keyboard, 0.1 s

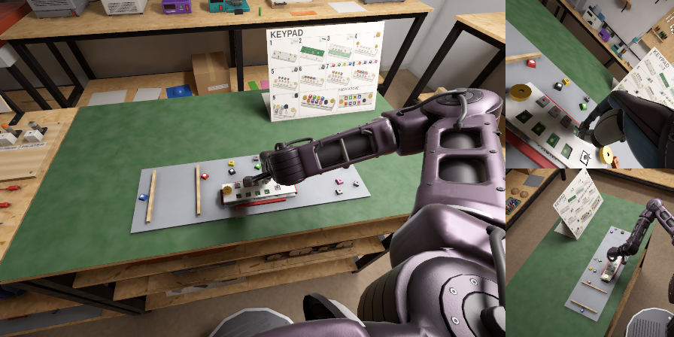R 36 494 364, -1 100 5, -18 -5 98, 3, tips 13 29 105, 13 51 106, 6 38 54, -9 35 48, -18 34 45. Base. Head -24 52. Camera 554, 0 78 62, 100 0 0

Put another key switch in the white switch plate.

> f1 x3
